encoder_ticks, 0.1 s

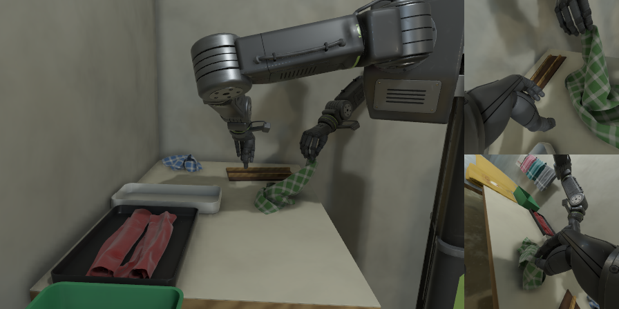R joints 79 86 -128 141 54 -7 -8, 276 -159 122, 12 28 -95, 37 88 30, 0, tips 13 38 102, 19 47 105, 4 46 104, -11 42 103, -24 44 92. L joints 78 33 -105 106 75 -31 -1, 437 -21 117, 1 -8 -100, -21 97 -8, 45, tips 12 -11 104, 17 -68 105, 3 -68 105, -11 -68 102, -23 -70 92. Torso joints 833. Base. Camera 66 878 373, 41 -88 -24, -90 -43 2
2942,3028,587,3649,2663,1968,1960,0,13,38,102,19,47,105,4,46,104,-11,42,103,-24,44,92,2940,2424,851,3256,2905,1699,2031,45,12,-11,104,17,-68,105,3,-68,105,-11,-68,102,-23,-70,92,833,0,0,2048

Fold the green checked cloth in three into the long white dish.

2944,3028,586,3649,2666,1968,1957,0,15,50,96,17,37,101,4,43,103,-11,42,103,-24,44,92,2942,2406,843,3255,2875,1701,2066,50,12,-8,104,17,-70,105,3,-71,105,-11,-71,102,-23,-73,92,833,0,0,2048
